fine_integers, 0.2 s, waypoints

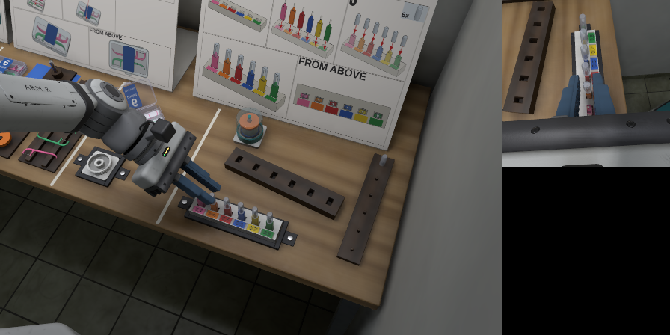R 320 -370 77, -33 -66 -68, -89 45 0, 15. Base. Camera -64 -426 741, 54 -2 -84, -10 -99 -3
32010,-37028,7718,12460,-20278,5532,1506,0,0,0

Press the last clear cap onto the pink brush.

32613,-39747,9680,12505,-20264,5562,1506,-3,-1,2
